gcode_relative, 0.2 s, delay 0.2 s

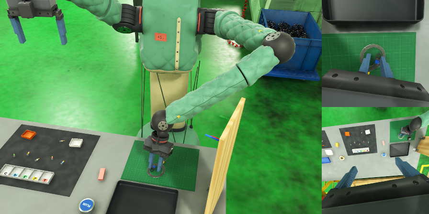R 823 -336 583, 0 0 -100, 0 100 0, 110. L 805 -26 19, 31 -13 -94, -37 -93 0, 28. Camera 1516 42 925, -77 -5 -64, -7 100 0

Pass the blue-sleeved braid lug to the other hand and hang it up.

T2 G91 G1 X0.0 Y0.0 Z0.0 A0.0 B0.0 C0.0 S15.9
